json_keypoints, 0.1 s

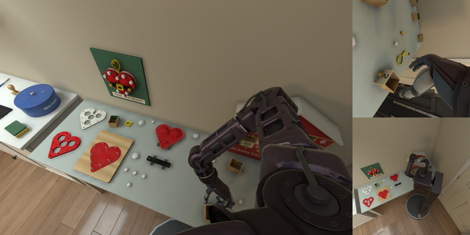R 154 -214 877, -45 37 -81, -63 -77 0, 60, tips 12 3 105, 20 75 105, 5 76 105, -8 34 56, -18 32 50. Base. Head -26 52. Camera 119 -36 1522, 56 -27 -79, -44 -90 0
{"arm": {"points": [207.7, -258.7, 974.5, 179.1, -182.8, 877.4, 128.3, -244.8, 877.0], "thumb": [12.2, 2.6, 104.7], "index": [20.3, 75.2, 105.3], "middle": [5.1, 75.6, 105.1], "ring": [-8.4, 34.0, 55.7], "little": [-17.8, 32.4, 49.8]}, "base": [0.0, 0.0, 0.000], "head": [-0.451, 0.902]}

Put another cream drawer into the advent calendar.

{"arm": {"points": [215.9, -245.4, 964.7, 180.7, -173.0, 867.1, 136.2, -239.7, 866.7], "thumb": [12.3, 2.7, 104.8], "index": [20.3, 76.0, 105.2], "ring": [-8.5, 33.7, 55.4], "little": [-17.5, 32.6, 49.6]}, "base": [-0.2, 0.0, 0.000], "head": [-0.449, 0.901]}
